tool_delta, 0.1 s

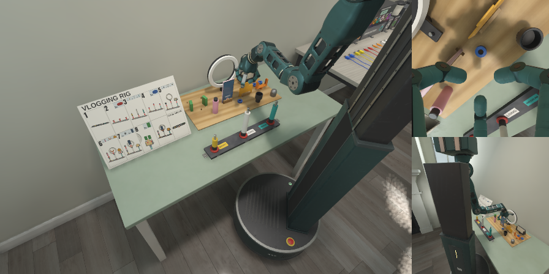R 205 704 991, -6 100 6, 65 9 -76, 41, tips 0 -29 137, 25 14 137, -25 14 136. Base. Camera 846, 0 76 65, 100 0 0

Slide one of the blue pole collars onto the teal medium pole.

R500501503500500500501t500501500i500500500m499500500 B500500500
